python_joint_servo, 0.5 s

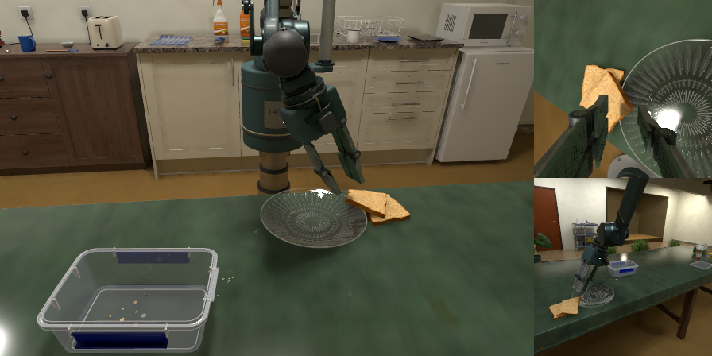R joints 7 43 140 27 94 -24, 875 39 100, -2 46 -89, 31 -84 -44, 43. Torso joints 185. Camera 1585 -212 491, -88 10 -47, 11 99 0
arm.servo_j([0.116, 0.748, 2.439, 0.468, 1.643, -0.418])
arm.gripper.move(0.043)
torso.move(0.185)

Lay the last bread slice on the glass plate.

arm.servo_j([0.103, 0.784, 2.488, 0.467, 1.636, -0.407])
